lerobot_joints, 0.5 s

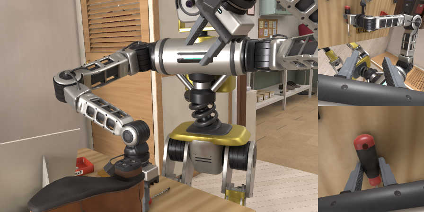R joints 77 27 -109 103 -109 69 -85, 374 -78 16, 0 0 -100, -23 -97 0, 32. L joints 95 40 -62 84 -47 100 -144, 413 111 440, -29 -64 -71, -30 -64 71, 50. Torso joints 430. Base. Camera 1068 325 470, -88 -42 -21, -42 91 -4
{"right_j1.pos": 76.6, "right_j2.pos": 26.8, "right_j3.pos": -108.9, "right_j4.pos": 102.9, "right_j5.pos": -108.6, "right_j6.pos": 68.9, "right_j7.pos": -85.1, "right_grip.pos": 29, "left_j1.pos": 95.5, "left_j2.pos": 40.4, "left_j3.pos": -61.8, "left_j4.pos": 83.7, "left_j5.pos": -46.8, "left_j6.pos": 99.8, "left_j7.pos": -144.3, "left_grip.pos": 45, "t1.pos": 429.6, "forward.pos": 0.0, "left.pos": 0.0, "turn_left.pos": 0.0}

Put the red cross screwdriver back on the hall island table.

{"right_j1.pos": 78.0, "right_j2.pos": 27.3, "right_j3.pos": -108.1, "right_j4.pos": 104.3, "right_j5.pos": -107.4, "right_j6.pos": 70.2, "right_j7.pos": -84.9, "right_grip.pos": 50, "left_j1.pos": 95.4, "left_j2.pos": 40.5, "left_j3.pos": -61.8, "left_j4.pos": 83.7, "left_j5.pos": -46.8, "left_j6.pos": 99.8, "left_j7.pos": -144.3, "left_grip.pos": 45, "t1.pos": 429.7, "forward.pos": -0.1, "left.pos": 0.0, "turn_left.pos": 0.0}
